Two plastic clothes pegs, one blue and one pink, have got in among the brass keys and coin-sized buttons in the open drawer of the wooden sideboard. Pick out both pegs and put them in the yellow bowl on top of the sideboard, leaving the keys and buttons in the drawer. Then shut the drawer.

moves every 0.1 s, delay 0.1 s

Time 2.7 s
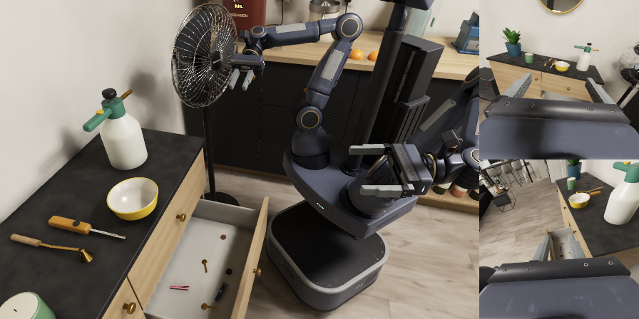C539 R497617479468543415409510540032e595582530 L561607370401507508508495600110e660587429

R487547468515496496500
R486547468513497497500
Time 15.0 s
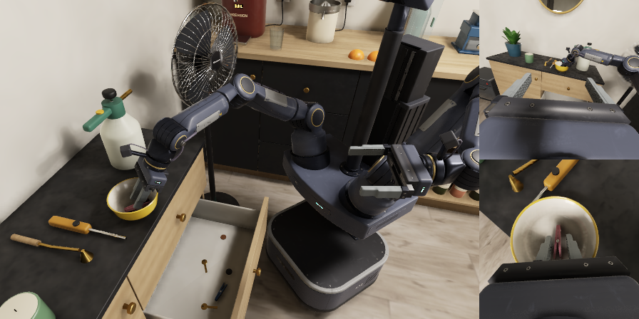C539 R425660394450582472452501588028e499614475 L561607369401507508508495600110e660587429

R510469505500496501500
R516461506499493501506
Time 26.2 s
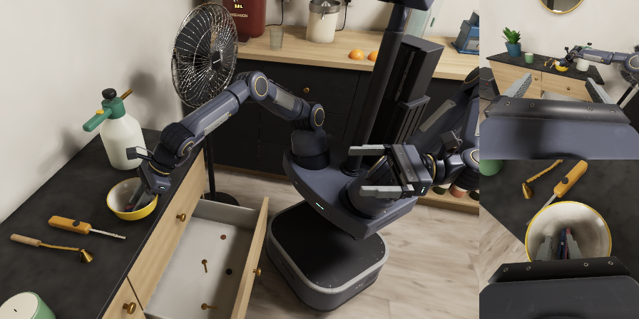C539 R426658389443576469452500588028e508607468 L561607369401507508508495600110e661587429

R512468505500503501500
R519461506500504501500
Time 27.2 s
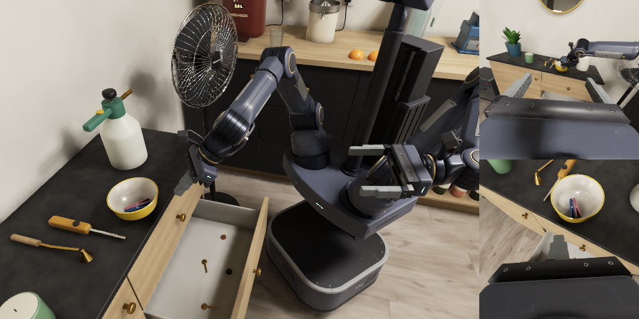C539 R460647389437575481469499595000e530589470 L561607369401507508508495600110e660587429

R540543494500506499500
R539545494500505500500
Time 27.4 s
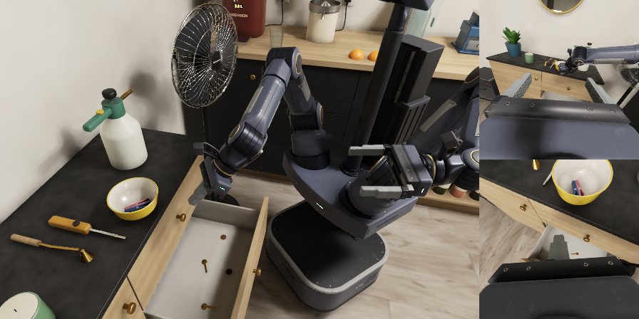C539 R468655388437576484474499597000e534589467 L561607369401507508508495600110e660587429

R537546494500506500500
R536547494500505499500
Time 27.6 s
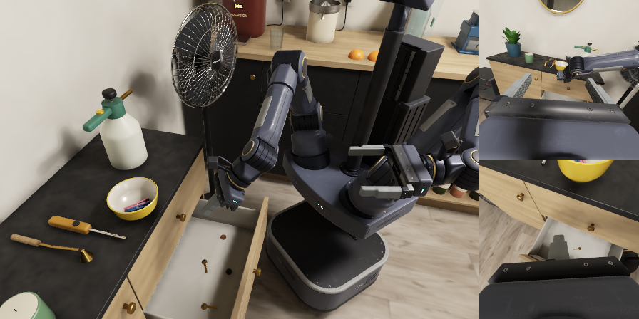C539 R476665386436576486478499597000e537590463 L561607369401507508508495600110e660587429

R534546494500505499500e519514472
R535548494500505499500
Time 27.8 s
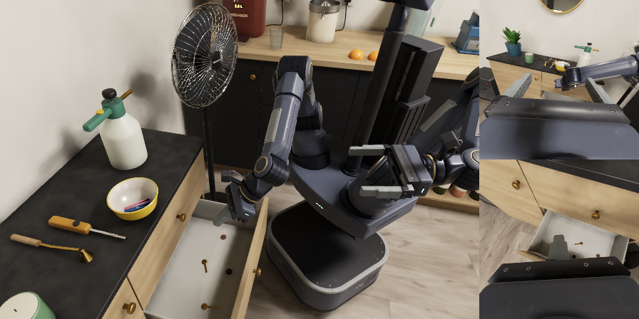C539 R484674385436576489481499598000e540592457 L561607369401507508508495600110e660587429

R534548494500505500500
R532549494500505500500
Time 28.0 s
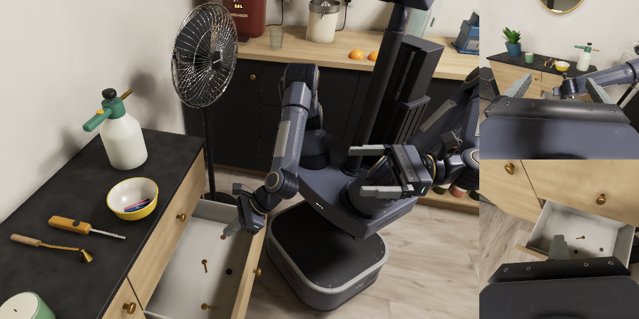C539 R491684383436576491485499599000e545595451 L561607369401507508508495600110e660587429

R531548495500506499500
R531550495499506499500
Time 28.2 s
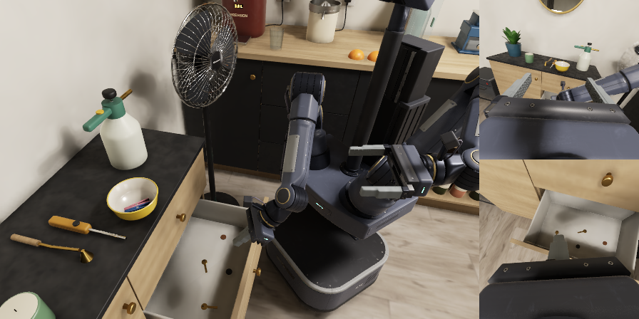C539 R497694382435576493489499599000e549600445 L561607369401507508508495600110e660587429

R529549495499506500500
R528551495500505500500e521536472
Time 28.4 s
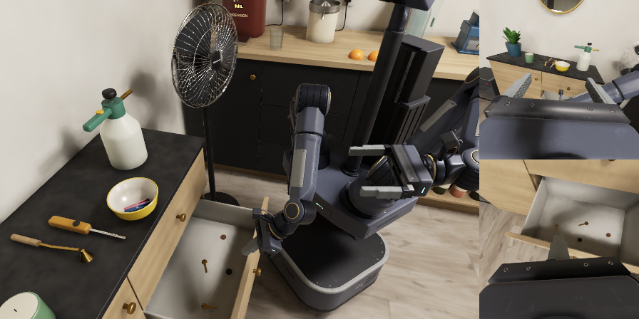C539 R502702381436577496492499600000e552606439 L561607369401507508508495600110e660587429

R524548496500505500500
R521547497499506500500
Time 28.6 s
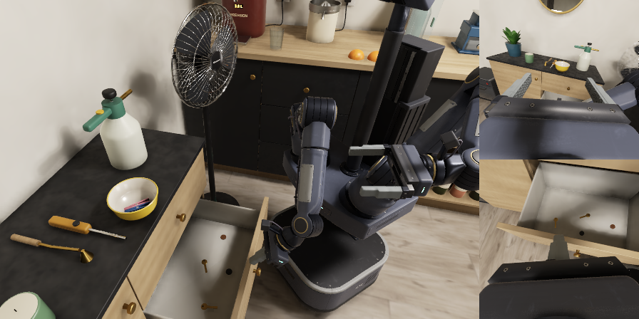C539 R509716379435576499497499600000e556614433 L561607369401507508508495600110e660587429

R512540499499506500500
R504533501500506499500
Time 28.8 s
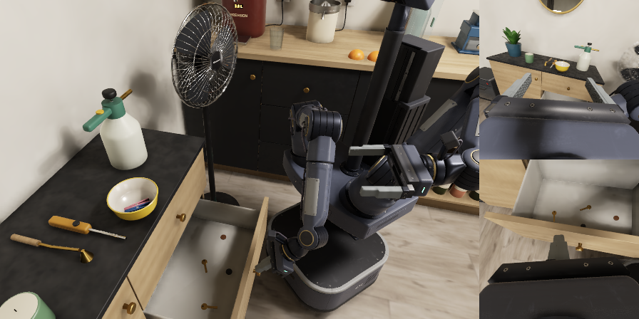C539 R514726379435576501502500600000e559622428 L561607369401507508508495600110e660586429

R497522503500504499500
R494512503499503500500
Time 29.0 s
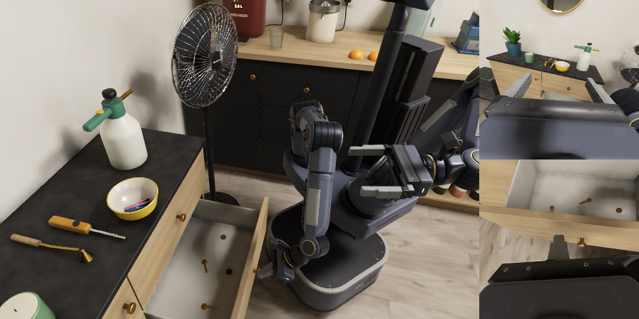C539 R515733379436576504506499600000e560628426 L561607369401507508508495600110e660586429

R495504502
hold
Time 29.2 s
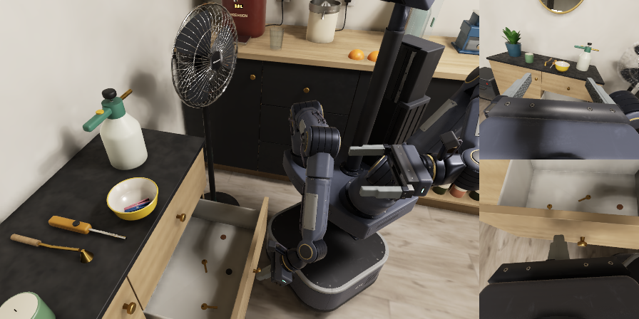C539 R514736379436577506508500600000e559631425 L561607369401507508508495600110e660586429

hold
R500499501
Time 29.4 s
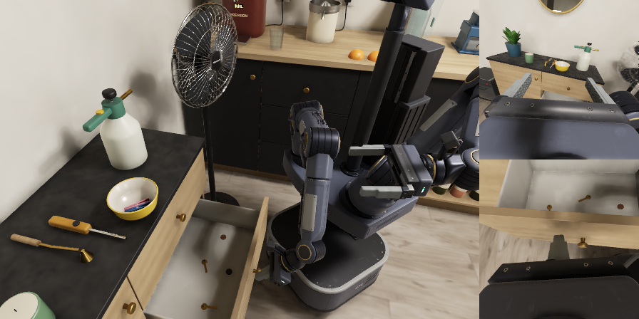C539 R513736379436576506509500600000e558631425 L561607369401507508508495600110e660586429

R499499501
R496499502
R492499503
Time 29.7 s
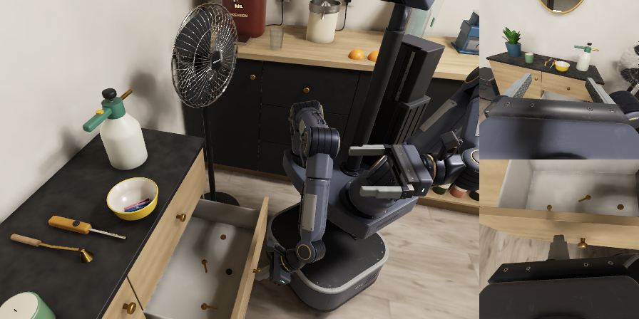C539 R513736379436576505509500600000e558631425 L561607369401507508508495600110e660586429

R486499504
R481499505
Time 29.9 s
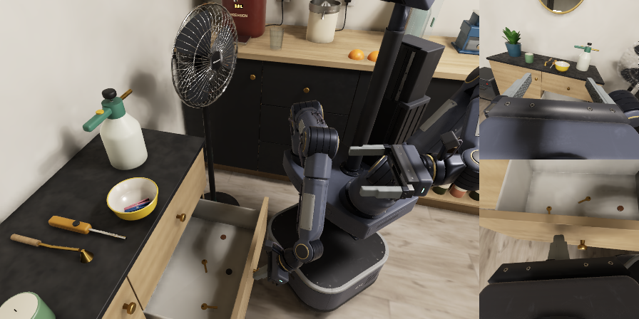C539 R511736380436576506509500600000e558631425 L561607369401507508508495600110e660586429

R474499508
R466499510
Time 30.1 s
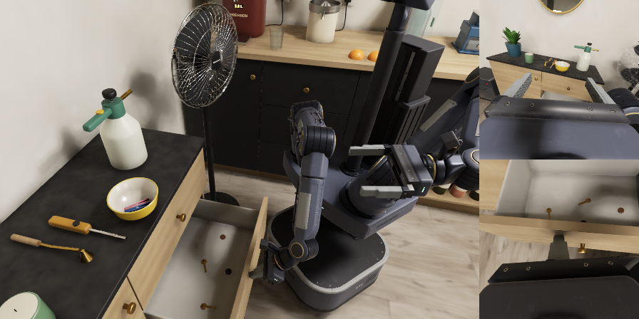C539 R508736381436577505509500600000e555630425 L561607369401507508508495600110e660586429

R458499512
R455499513
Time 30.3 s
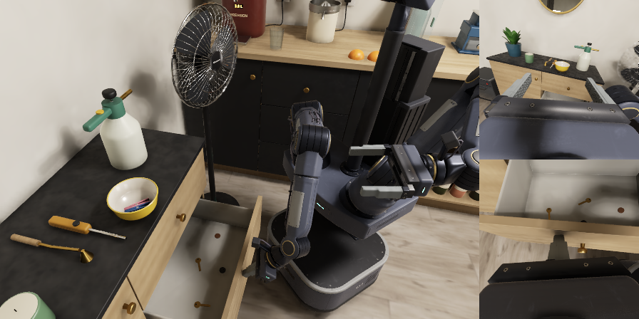C539 R501736383436577505509500600000e552630426 L561607369401507508508495600110e661586429

R454500513e477502505
R453500514e476503506
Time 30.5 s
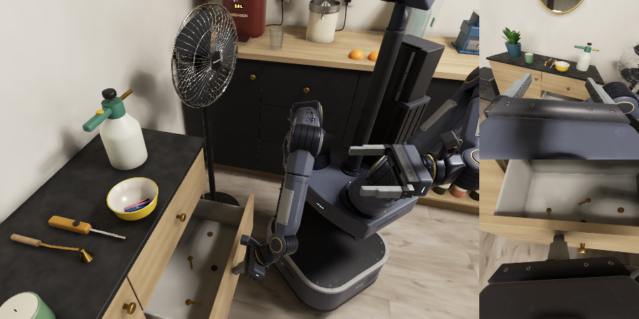C539 R492736385436577505509500600000e547630427 L561607369401507508508495600110e660586429

R454500513e475504507
R454500513501500500500e473505508
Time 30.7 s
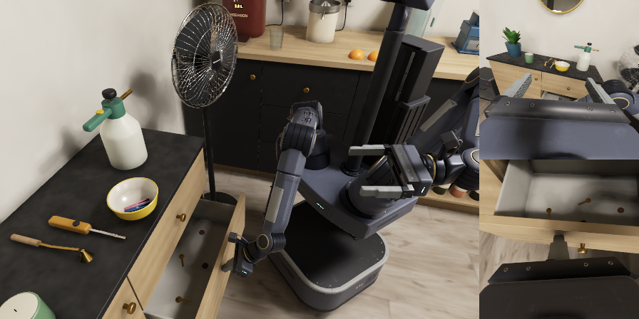C539 R483736388436577505509500600000e542630428 L561607369401507508508495600110e660587429

R455500513
R457499512
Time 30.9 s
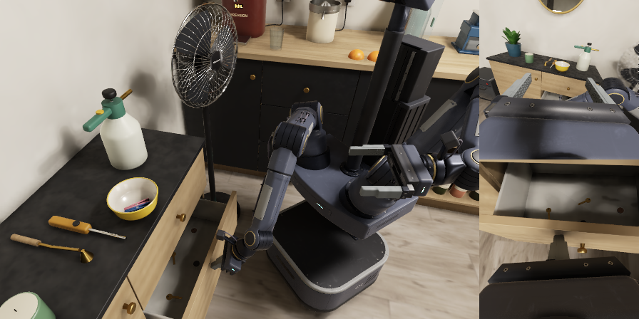C539 R474736390436577506509499600000e537631430 L561607369401507508508495600110e660587429

R460499511
R463499511
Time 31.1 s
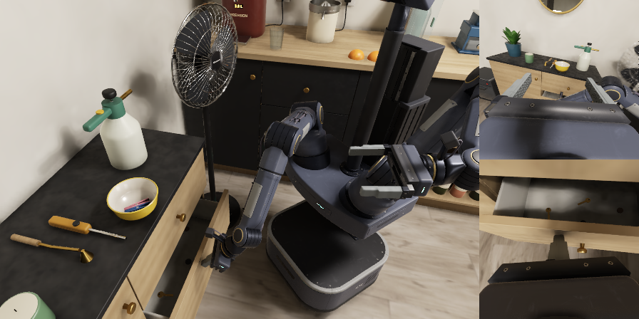C539 R465736392436577506509499600000e531632432 L561607369401507508508495600110e660587429

R467499510
R470499509
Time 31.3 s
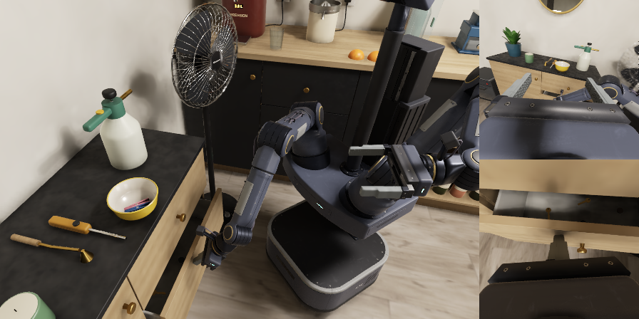C539 R458736394436577506509499600000e526633434 L561607369401507508508495600110e660587429

R474499507
R478499507
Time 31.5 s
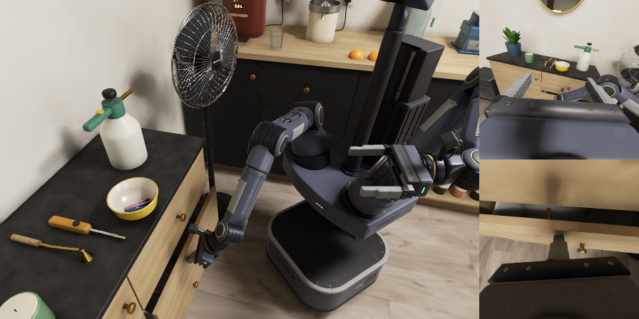C539 R453736396436577506509499600000e523634436 L561607369401507508508495600110e660587429

R482499505
R486499505
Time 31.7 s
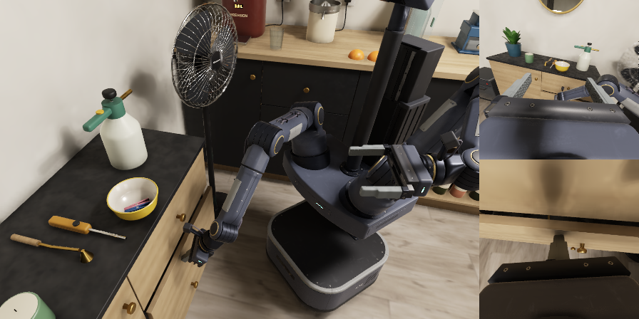C539 R449736397436577506509499600000e520636437 L561607369401507508508495600110e660587429

R489500504
R493499502
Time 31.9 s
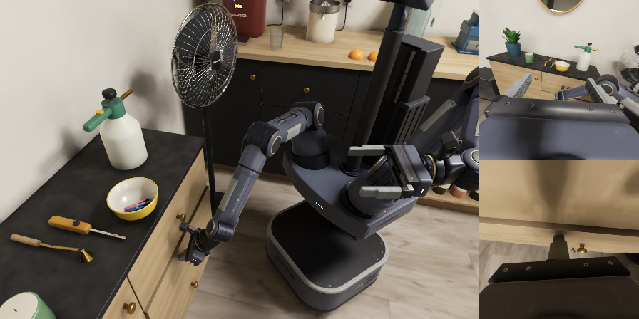C539 R446737398436577506509499600000e518636438 L561607369401507508508495600110e660587429

R497499501
hold
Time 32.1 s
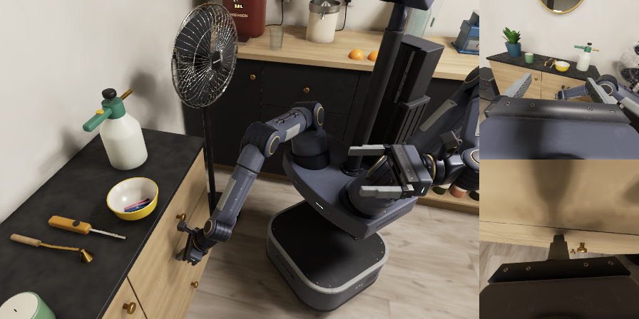C539 R445737398436577506509499600000e517637439 L561607369401507508508495600110e660587429

hold
R507497499
R514494497500500500540
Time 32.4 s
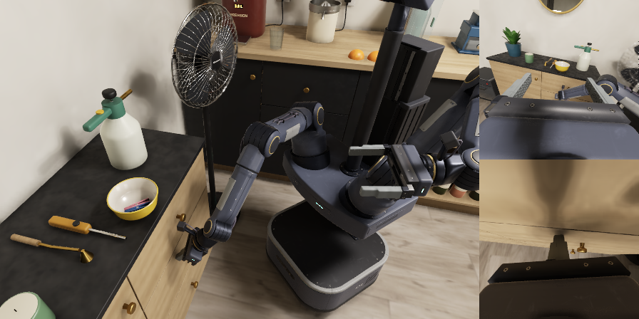C539 R444737398436577506509499600000e517637439 L561607369401507508508495600110e660587429

R525488495500500500540
R532485494500500500540
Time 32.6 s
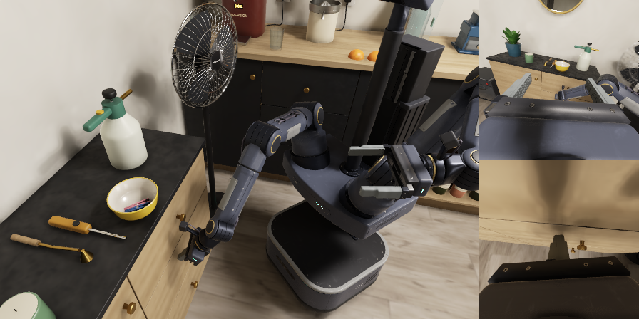C539 R447736397436577506509499600000e518635438 L561607369401507508508495600110e660587429

R540483492499500500540e528477492
R540483493500501500540e527480493
